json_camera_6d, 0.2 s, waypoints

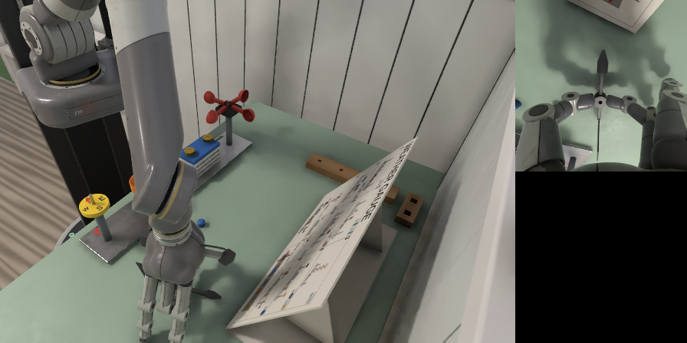R -143 228 691, -4 74 67, -27 64 -72, 16, tips 0 -22 157, 30 108 170, 0 17 159, -30 100 174. Base. Camera 665, 4 -74 -68
{"arm": {"position": [-0.143, 0.228, 0.691], "rotation": [0.963, 0.207, -0.172, -0.266, 0.640, -0.720], "gripper": 0.016, "thumb": [0.000, -0.022, 0.157], "index": [0.030, 0.108, 0.170], "middle": [0.000, 0.017, 0.159], "ring": [-0.030, 0.100, 0.174]}, "base": [0.000, 0.000, 0.000]}

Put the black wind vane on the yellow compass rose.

{"arm": {"position": [-0.156, 0.196, 0.674], "rotation": [0.983, 0.151, -0.108, -0.181, 0.659, -0.730], "gripper": 0.002, "thumb": [0.000, -0.015, 0.154], "index": [0.030, 0.109, 0.170], "middle": [0.000, 0.005, 0.153], "ring": [-0.030, 0.097, 0.175]}, "base": [0.000, 0.000, 0.000]}
